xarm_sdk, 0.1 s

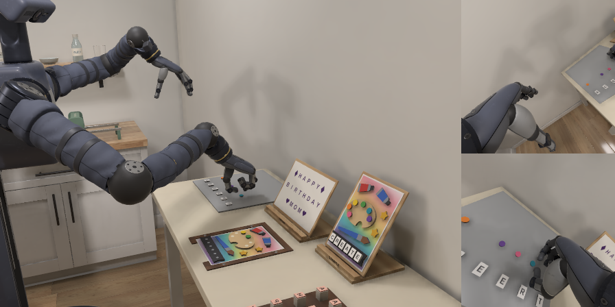R 618 -187 20, 0 0 -100, 100 4 0, 6, tips 18 31 106, 18 62 108, 7 43 74, -10 40 66, -21 39 60. L 498 168 280, 0 0 -100, -100 0 0, 96, tips 15 12 123, 21 -106 124, 4 -106 125, -13 -107 122, -28 -104 102. Camera 254 -1282 495, 28 91 -29, 95 -30 -4
right.set_servo_cartesian([618.2, -187.1, 19.6, -179.7, 0.0, 92.6])
right.set_gripper_position(57)
right.move_thumb(17.7, 31.4, 106.1)
right.move_index(18.2, 62.4, 107.7)
right.move_middle(6.6, 43.3, 74.0)
right.move_ring(-10.1, 40.0, 65.9)
right.move_little(-21.5, 38.9, 59.8)
left.set_servo_cartesian([498.3, 168.1, 279.9, 180.0, 0.0, -90.0])
left.set_gripper_position(850)
left.move_thumb(15.1, 12.0, 123.1)
left.move_index(21.1, -105.7, 124.2)
left.move_middle(4.0, -106.2, 125.3)
left.move_ring(-12.5, -106.9, 121.6)
left.move_little(-28.1, -104.4, 102.2)

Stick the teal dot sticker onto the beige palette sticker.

right.set_servo_cartesian([620.6, -179.0, 9.8, -179.9, 0.0, 92.6])
right.set_gripper_position(59)
right.move_thumb(18.0, 32.0, 105.6)
right.move_index(18.0, 61.8, 107.2)
right.move_middle(6.5, 43.5, 73.9)
right.move_ring(-10.2, 40.2, 65.7)
right.move_little(-21.2, 38.9, 59.9)
left.set_servo_cartesian([498.1, 167.8, 280.0, 180.0, 0.0, -90.0])
